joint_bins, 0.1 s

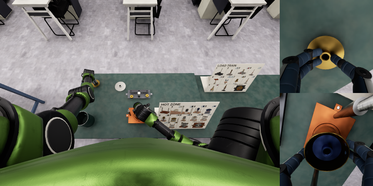R joints -52 -20 113 -19 -57 -150, 301 7 117, 0 -1 -100, -89 -45 0, 78, tips 0 -48 145, 12 48 147, -12 48 146. L joints 21 35 28 -30 -28 -136, 632 456 26, 0 0 -100, 74 67 0, 17, tips 0 17 144, 12 -17 146, -12 -16 146. Torso joints 805. Base. Head 0 66. Camera 93 1 968, 41 0 -91, 0 -100 0

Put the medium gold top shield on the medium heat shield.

128 128 128 128 128 128 129 128 128 128 128 128 128 128 128 128 128 128 128 128 128 128 3 128 127 128 128 129 128 128 128 128 128 128 128 128 128 128
